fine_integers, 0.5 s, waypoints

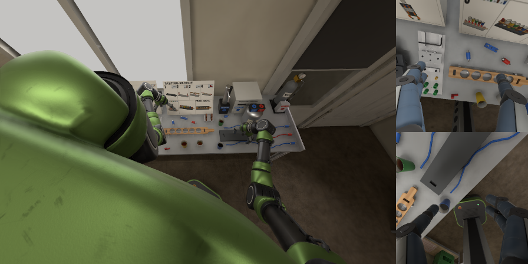R 566 8 210, 2 1 -100, -10 -99 -1, 87, tips 0 -53 146, 12 52 147, -12 52 147. L 438 591 208, 3 3 -100, 64 -77 0, 126, tips 0 75 145, 12 -74 147, -12 -74 147. Base. Camera 86 38 1043, 37 25 -90, 57 -82 0
56633,810,20978,-31236,1586,-254,8738,0,-5297,14580,1152,5151,14690,-1151,5151,14690,43803,59090,20806,-29390,-10638,-667,12610,0,7519,14542,1151,-7410,14652,-1152,-7410,14652,0,0,0

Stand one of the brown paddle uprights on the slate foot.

56633,790,20970,-31236,1588,-256,4672,0,-3105,14577,1151,2973,14684,-1151,2973,14684,43825,59101,20825,-29385,-10637,-674,12610,0,7519,14542,1152,-7410,14652,-1151,-7410,14652,0,0,0
